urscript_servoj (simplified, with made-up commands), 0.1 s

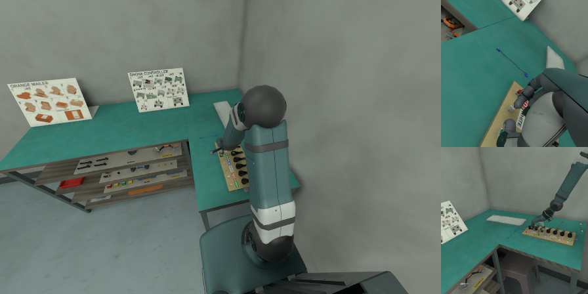R joints 0 29 125 -13 2, 563 16 52, 3 3 -100, 100 -4 3, 11, tips 18 28 107, 17 65 108, 6 43 74. Torso joints 618. Base. Head -14 49. Camera 14 154 747, 64 -16 -75, -25 -97 0
servoj([0.0005, 0.5057, 2.1889, -0.2241, 0.0434])
rq_move(225)
set_thumb([0.018, 0.028, 0.107])
set_index([0.017, 0.065, 0.108])
set_middle([0.006, 0.043, 0.074])
set_torso([0.618])
set_base([0.000, 0.000, 0.0000])
set_head([-0.2513, 0.8551])

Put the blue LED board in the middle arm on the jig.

servoj([0.0111, 0.5376, 2.0197, -0.0676, 0.0372])
rq_move(228)
set_thumb([0.018, 0.029, 0.107])
set_middle([0.006, 0.044, 0.074])
